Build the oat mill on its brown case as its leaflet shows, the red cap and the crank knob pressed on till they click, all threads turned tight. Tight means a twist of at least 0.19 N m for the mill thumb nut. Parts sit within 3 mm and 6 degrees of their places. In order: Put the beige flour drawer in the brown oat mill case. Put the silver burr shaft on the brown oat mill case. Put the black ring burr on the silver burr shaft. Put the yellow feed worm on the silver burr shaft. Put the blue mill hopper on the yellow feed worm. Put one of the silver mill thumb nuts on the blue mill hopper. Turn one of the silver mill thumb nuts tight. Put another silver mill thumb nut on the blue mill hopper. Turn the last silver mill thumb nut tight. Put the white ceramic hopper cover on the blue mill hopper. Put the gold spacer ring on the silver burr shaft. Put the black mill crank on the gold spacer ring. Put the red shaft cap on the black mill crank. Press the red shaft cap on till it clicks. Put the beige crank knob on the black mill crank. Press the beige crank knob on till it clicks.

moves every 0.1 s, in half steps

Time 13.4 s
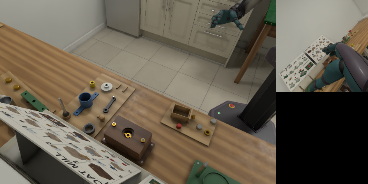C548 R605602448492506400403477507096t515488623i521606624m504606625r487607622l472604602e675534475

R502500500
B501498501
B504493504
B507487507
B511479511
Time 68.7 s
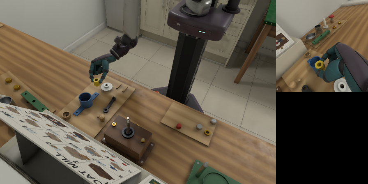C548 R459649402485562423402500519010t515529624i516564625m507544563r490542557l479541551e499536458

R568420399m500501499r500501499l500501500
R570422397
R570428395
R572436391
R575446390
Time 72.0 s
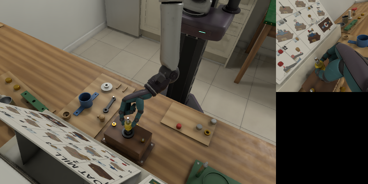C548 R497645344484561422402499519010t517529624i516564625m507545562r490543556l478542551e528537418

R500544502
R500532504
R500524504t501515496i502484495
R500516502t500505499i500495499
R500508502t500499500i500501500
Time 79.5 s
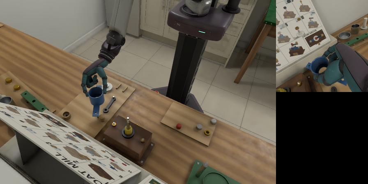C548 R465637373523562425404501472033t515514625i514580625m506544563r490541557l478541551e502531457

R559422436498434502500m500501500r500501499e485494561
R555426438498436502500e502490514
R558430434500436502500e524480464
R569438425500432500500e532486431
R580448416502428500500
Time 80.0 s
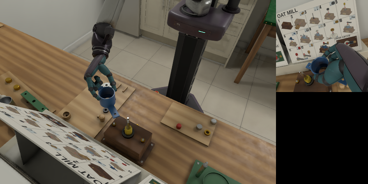C548 R478622359553561442427499432033t515514625i514580625m506545563r490542556l478541551e503528459

R591464409502424498500
R595480406502424498500
R581510422502438498500
R556544448500458500500
R529572475500478500500e482572462
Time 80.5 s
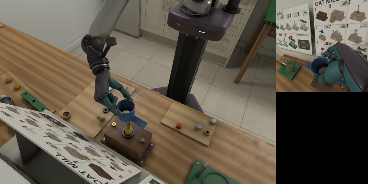C548 R494623344573562471463501407033t515514625i514580625m506545563r490542556l478541551e507536441

R511588491e474574477
R504584498t502540487r500501499e475566487
R502574502
R502550502
hold
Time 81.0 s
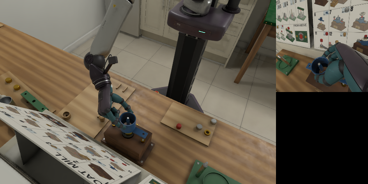C548 R495638343574561473465501406033t512515624i514580625m506545563r490543556l478541551e503549437

hold
hold
hold
R502504502500502498500
R502508502499504494500
R502514502t506540488i506459487
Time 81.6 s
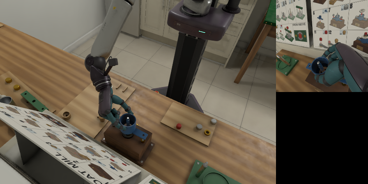C548 R495640343574561472464501407033t512515624i514580625m506545563r490543556l478541551e502550437

R502518502
R500520502
R502522502
R500520502
R502520502
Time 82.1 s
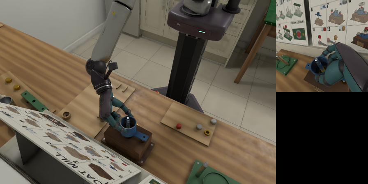C548 R495644343575559471463501407033t512515624i519580626m506545563r490543556l478541551e501554437

R502520502t508540488
R502520502
R502514502
Rt508540488
hold
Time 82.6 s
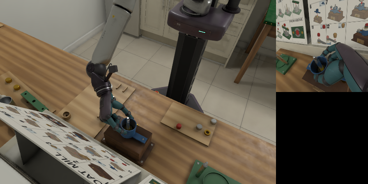C548 R495647343575559471463501407033t515514624i519580626m506545563r490543556l478541551e501556436

hold
R502496502
R502490502
R502486502
R502482500
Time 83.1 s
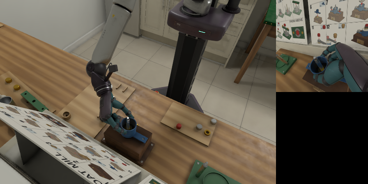C548 R495646343575559471463501407033t516514624i518580626m506545563r490543556l478541551e501556436

hold
Rt506540488
R502496502
hold
hold
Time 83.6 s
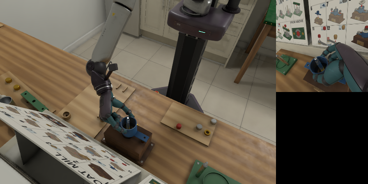C548 R495645343575559471463501407033t518514624i518580626m506545563r490543556l478541551e501554436

hold
R500498504502500504500
R498500504503500506500
R498504504503500508500
R498510504
R500516502
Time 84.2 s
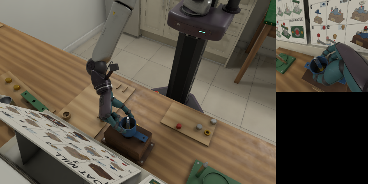C548 R495646344573562472463501407033t518514624i518580626m506545563r490543556l478541551e502553436

R500516502e494518501
R500512502
hold
hold
hold
R502498500t504532492i501468491
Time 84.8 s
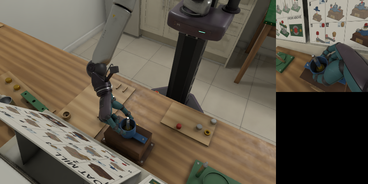C548 R494648344573563472463501407033t518514624i518580626m506545563r490543556l478541551e501556436

Rt501511499i499489499
Rt500499500i500501500
R502498502t500497500i501503500
Rt500496500i501505500
Rt499488499i499511500m500499505r500498504l500500503
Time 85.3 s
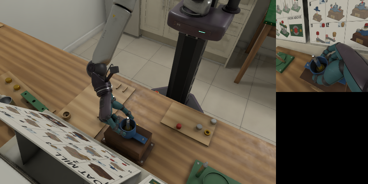C548 R495648344573563472463501407039t517511624i518583626m506545563r490543556l478541551e501556436

Rt498491500i497508500m500498507l500499503
Rt498496500i497502500m500498508r500498507l501498506
Rm500500506
Rt499502500m500500504r500500504l500500503
Rt500502500r500500502l500500502
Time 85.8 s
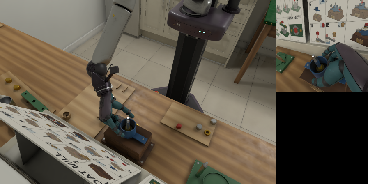C548 R494648344573563472463501407048t515503624i515589626m506543573r490541564l478540558e501556436

Rr500500502l500500502
Rt500501500m500500501r500500502
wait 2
R487482509
R472464515t500506500i500496499
R461440522t500512500i500490499
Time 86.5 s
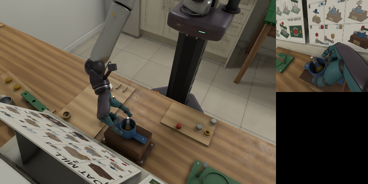C548 R493646344573562472463501407045t515506624i515588626m506543574r490540566l478539559e501555437

R469424527500502502500t500512500i500489500
R507412529502506502500t500510500i500489500
R551402530502508504500t500507499i500491499m500500499r500500499e530388542
R585398530502508504500t500501500i500496500m500501500r500499500e543374549
R601400531502510504500e553376552
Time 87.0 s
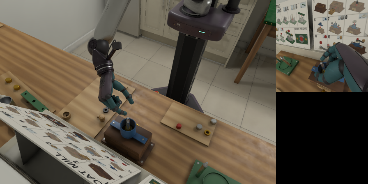C548 R497627350570564469459501409024t515519624i515573625m506544574r490540566l478539559e505537443

R613410533502510504500t501512498i501486498m500500499r500500499l501500499e559384549
R623428532502512504500t500501500i499500500m500500501r500501500l501500500e559398549
R631462535503512506500i500503500e545424545
R633500537503512506500t499495501i499508501m500500501r500500501l500500501e526456537
R631538537504510504500
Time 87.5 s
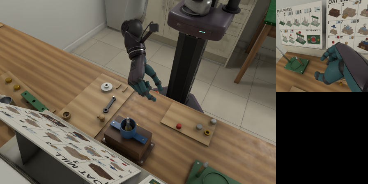C548 R522617356564567463450500413022t515521624i515573625m506544575r490540566l479539560e515517453

R625562536504510504500
R623578536504510502500e513512451
R621584534504510504500
R617588533504510504500
R613588533503510506500
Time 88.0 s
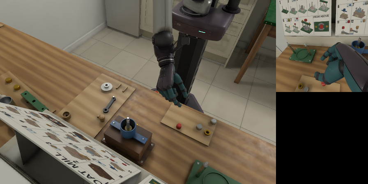C548 R547633362561569461445501417023t515520624i515573625m506544575r490540566l479539560e519519444

R611586532503512506500
R611586532503512506500
R611586532503512506500
R611586532503512506500
R609584534503512506500
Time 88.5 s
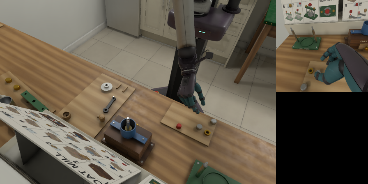C548 R568650368555572458439501421023t515520624i515573625m506544575r490540566l479539560e531530420

R603578532502510504500
R587566528502508504500
R564548521502506502500
R537528512
R517512508
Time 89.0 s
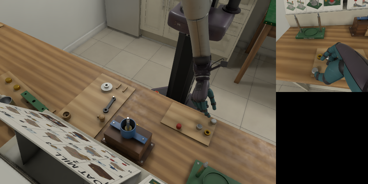C548 R585663372551574456435500424023t515520624i515573625m506544575r490540566l479539560e543546406

hold
hold
hold
R507516495
R513532489
R520546486
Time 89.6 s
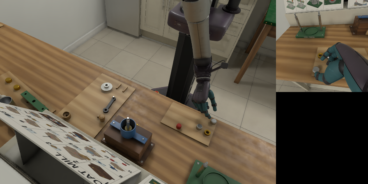C548 R586665371551574456435500424023t515520624i515573625m506544575r490540566l479539560e544549404

R520548486t500506500i500495500
R517544488
R515538490i500495500
R511524493t500504500i500495500
Rt500504500i500495500
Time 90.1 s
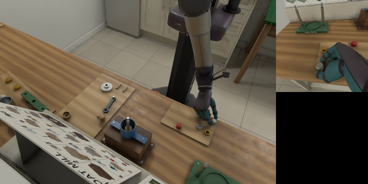C548 R590674369551574457435501424014t515527624i515568625m506544574r490540566l479539560e546558400

Rt500504500i500495500
Rt500502500
Rt500505498i501494498m500500499r500500499l500500499
Rt501512496i502488496m500500497r500500497l500500497
Rt502517494i503483494
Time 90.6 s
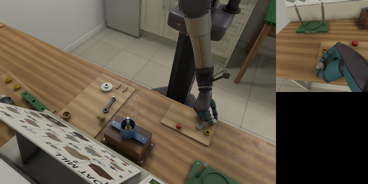C548 R590674368551574456435500424010t515529624i515564625m506544573r490540565l479539559e547559400

Ri502485495m500500497r500500497l501500497
Rt501516496i502484495m500500497r500500497l501501498
Rm500500497l501501498
R498498504m500500497r500500497l500500498
hold
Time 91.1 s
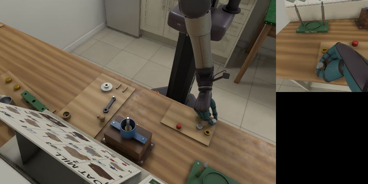C548 R590674368551574456435500424009t515530624i515564625m506544569r491540561l479540555e547559400

Rt502516495m500500497r500500497l500500498
hold
Rm500500497r499501498l500501498
hold
Rm500501498
R498492502m500501498r500501499l500501499
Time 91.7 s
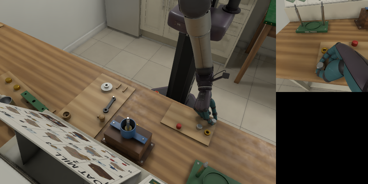C548 R590674368551574456435500424009t515530624i515564625m507544564r490541557l478541552e546559400

R498478502
R490464499500506500500
R477452493500514500500r500502499
R450450482500530500500
R419454471500546500500
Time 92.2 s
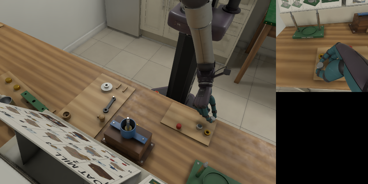C548 R586668367548574453430501429009t515530624i515564625m507545563r490543556l478542551e545552402

R396460460500562500500
R382464455500570500500
R379464450500572500500
R379464450500572500500
R379466450500572500500
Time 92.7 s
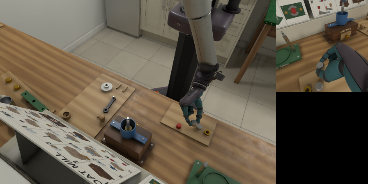C548 R560660356519574436404501473009t515530624i515564625m507545563r490543556l478542551e542544407

R379466450500572500500
R379466448500572502500
R379464448500574502500
R381464447500574500500
R381466449500574500500
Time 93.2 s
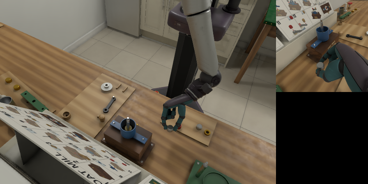C548 R534653345484574435403500524009t515530624i515564625m507545563r490543556l478542551e540542409

R381468449500572500500
R383468449500570500500
R402478457500558500500
R429498470500542500500
R458510483500526500500
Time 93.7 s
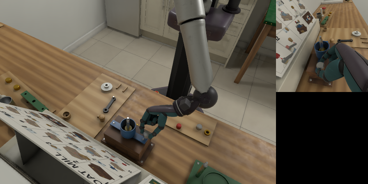C548 R512650336459575447421500561009t515530624i515564625m507545563r490543556l478542551e538549406

hold
R492504499
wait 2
R500498502
hold
R500504502
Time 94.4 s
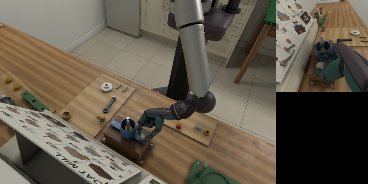C548 R511651335457575449423500564009t515530624i515564625m507545563r490543556l478542551e538552405

R500510502
R500516502
R500514502500502500500
R502508500500516500500
R502504500500530500500
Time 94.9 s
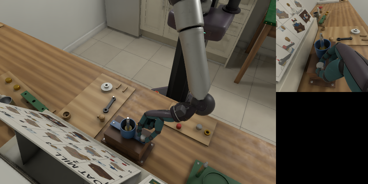C548 R511653335456574450425500566009t515530624i515564625m507545563r490543556l478542551e538555404

R504502498500542500500
R504502498500548498500
R504502498500550498500
R502502498500550498500
R502502496500550500500
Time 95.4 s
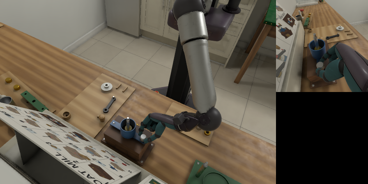C548 R511653335443575466449500586009t515530624i515564625m507545563r490543556l478542551e544566400

R502502498500546500500t501511497i502488497
R502500500500534500500t501504499i501496499
Rt500499500i500501500
R504500504500500502500t500497500i500502500
R509500509497488506500
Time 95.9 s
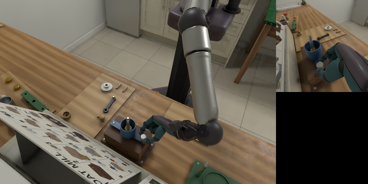C548 R511653335437575479468500595011t515529624i515566626m507545563r490543556l478542551e549576398

R517500512497476508500
R521498514495468508500
R519498512497470506500
R513498509498474504500t500499500m500500502r500499501l500499501
R510500505m500499505r500498504l501498502
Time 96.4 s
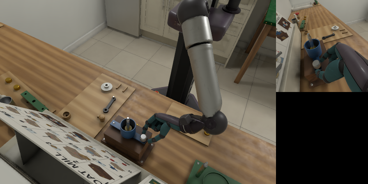C548 R515653336439571466451500587014t515527624i515567626m507545563r490543556l478542551e546567399

Ri500501500m500500506l501497503
Rr500499507l501499505
Rm500501504r500499505
Rm500500502r500500504l500499503
Rm500500502r500500502l500500502
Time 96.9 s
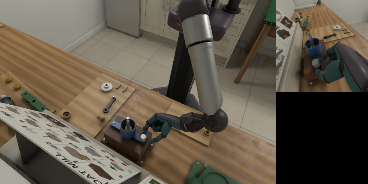C548 R516654336440571464448500586015t515526624i515568626m507545570r490540564l479539557e546566399

R495498511t500504501i500494500m500499504r500500502l500500503
R485498525
R475498525t500504500
R465498510t500504499i500495499
R461498492t500501500i500499500
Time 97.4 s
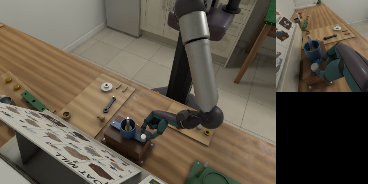C548 R513654338440571463448500585009t512528624i516561625m507544574r490540566l479539560e544563400

R456498481t502503500
R461498474t505504500i500502500
R482500464t507508499
R511498471t506511498
R534498488t502506499
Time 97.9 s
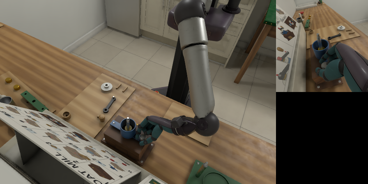C548 R508654332440571464449500586006t516532624i516562625m507544574r490540566l479539560e545568399

R541498509t499500500
R544498523
R537500532t498497500i499494499
R515500542i500490498
R486498537i500489498
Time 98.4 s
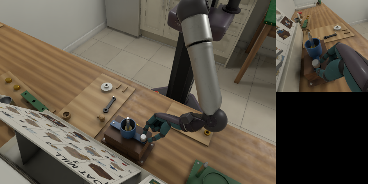C548 R515654337440571464448500586007t515531624i515562625m507544574r490540566l479539560e546566399

R464498518
R458498497500500500500i500501500
R456498483
R461500474t504504500
R482502464t506508500
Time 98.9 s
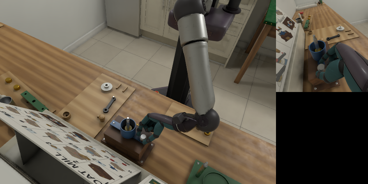C548 R508654335440571463448500585012t513526625i516562625m507544574r490540566l479539560e543566400

R511500471t504511498i501496499l500500499
R534498488t502513496i502490497m500500497r500500497l500500497
R541498509t499499500i499502501m499500500r500500501l501500500
R546498521r500500501l500500501
R541498533
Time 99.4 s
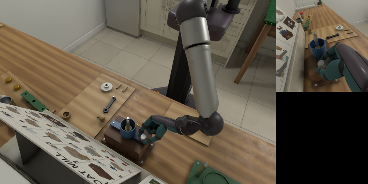C548 R511654333439571464449500586008t516533624i515569627m506544574r490540566l479539559e546568399

R517498542i499493498
R488498537i501490497
R466498518i500495499
R458500497i500499500
R456500483t501502500i500501501
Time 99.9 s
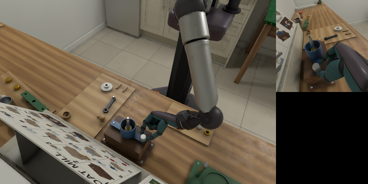C548 R512654337440571463448500585011t511527625i515561625m506544574r490540566l478539560e544564400

R461500474t504504500
R482500464t506508499
R509498471t505510499
R534498488
R541498509t499500500
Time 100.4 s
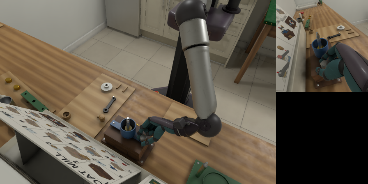C548 R510654332439571464449500586006t517534624i516565627m506544574r490540566l478539560e546569399

R544498521
R537498532i500495498
R515498542t499499500i500491497
R488498537i501489497
R466498518i500494499
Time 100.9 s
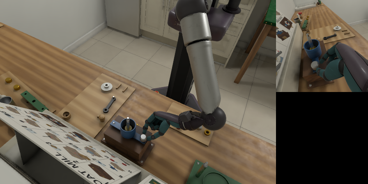C548 R514654337439571463448500585006t515532624i516562625m506544574r490540566l478539560e545565400

R458500497i500500501
R453498485
R461500474t505503500i500502501
R482500464t507507499
R509500469t506510499
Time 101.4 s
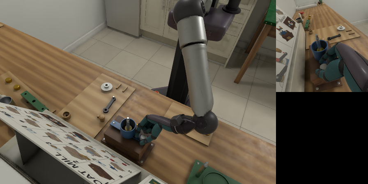C548 R507654333440571464448500586008t516530625i516562626m506544574r490540566l478539560e543568400

R534498488t502506499
R541498511t499501500
R539498528t498498500
R537498530i499495498
R526498521i499491497
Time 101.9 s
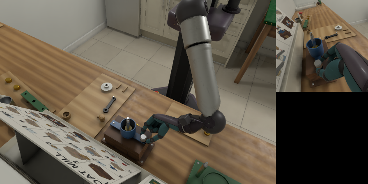C548 R514654335439571464448500586009t515531624i515567626m506544574r490540566l478539560e546567399

Ri500490497
Ri501493498
hold
Ri500496499
R497498506
R490498517i500497500
